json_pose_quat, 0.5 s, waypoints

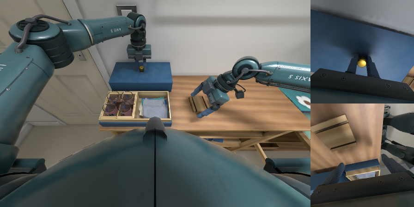R 377 -190 89, -1 42 -91, -100 -1 1, 110. L 597 75 120, 0 0 -100, 0 -100 0, 25. Base. Head 0 54. Camera 103 0 472, 59 0 -81, 0 -100 0
{"right": {"position": [0.377, -0.190, 0.089], "rotation": [0.151, -0.694, 0.687, 0.156], "gripper": 0.110}, "left": {"position": [0.597, 0.075, 0.120], "rotation": [0.002, -1.000, -0.002, -0.002], "gripper": 0.025}, "base": [0.000, 0.000, 0.000], "head": [-0.001, 0.942]}

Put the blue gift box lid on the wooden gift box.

{"left": {"position": [0.586, 0.075, 0.201], "gripper": 0.000}}
